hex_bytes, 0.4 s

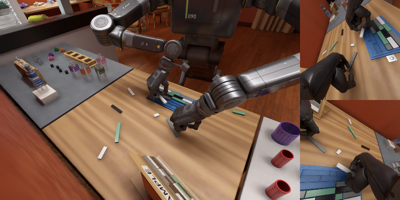R 18 456 518, 14 99 7, -88 16 -44, 3, tips 18 33 107, 19 58 108, 7 45 65, -10 42 58, -21 41 53. L 103 456 338, 7 100 -2, 94 -8 -34, 10, tips 17 -29 107, 17 -65 108, 6 -43 74, -10 -40 66, -21 -40 59. Base. Camera 490, -4 67 74, 100 6 0

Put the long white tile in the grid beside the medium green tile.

9535BE85B851770519FED8008008008008008008008008008008008008008008008F34337BB79F788DCBE5E800800800800800800800800800800800800800800800800800800
